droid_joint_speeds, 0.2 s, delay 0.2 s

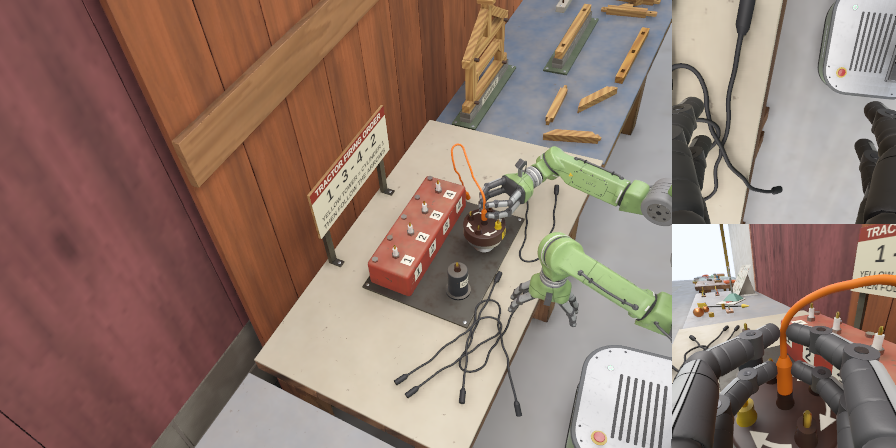R joints 17 -16 36 75 114 -88 31, 558 -88 153, 54 84 0, 84 -54 0, 4, tips 19 -10 145, 18 10 146, -18 13 146, -18 -13 146. L joints -9 -54 78 90 132 137 142, 357 137 65, 9 -8 -99, -99 -6 -8, 126, tips 18 74 147, 18 -74 147, -18 -74 147, -18 74 147. Torso joints 688. Base. Camera 271 1082 1423, 38 -57 -73, -90 -39 -16

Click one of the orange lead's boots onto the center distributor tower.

[0.03, -0.03, 0.02, 0.04, 0.01, -0.03, 0.04, 0.80, 0.000, 0.010, -0.001, 0.000, -0.009, 0.003, 0.000, 0.000, 0.000, 0.000, 0.005, 0.003, 0.00, 0.00, 0.00, 0.01, 0.00, 0.00, 0.00, 0.00, 0.000, 0.000, 0.000, 0.000, 0.000, 0.000, 0.000, 0.000, 0.000, 0.000, 0.000, 0.000, 0.000, 0.000, 0.000, 0.00]
